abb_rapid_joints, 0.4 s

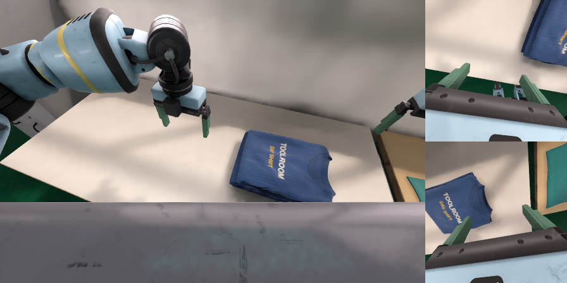R joints 86 84 -67 105 -90 99 40, 369 -508 1104, 4 -2 -100, -35 -94 1, 110. L joints 102 26 -84 106 -85 96 -120, 399 74 1104, -1 0 -100, -34 -94 1, 110. Torso joints 514. Base. Head 0 52. Camera 91 0 1432, 62 0 -79, 0 -100 0
T_ROB_R: MoveAbsJ [85.9,84.4,-67.2,104.8,-90.2,99.0,40.4], vmax, fine, tool0;
T_ROB_R: g_MoveTo 110.0;
T_ROB_L: MoveAbsJ [101.6,26.0,-84.5,105.8,-84.8,95.7,-119.8], vmax, fine, tool0;
T_ROB_L: g_MoveTo 109.6;
Set_torso [514.5];
Set_base [0.0,0.0,0.0];
Set_head [0.0,52.0];

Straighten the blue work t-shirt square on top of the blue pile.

Stop;
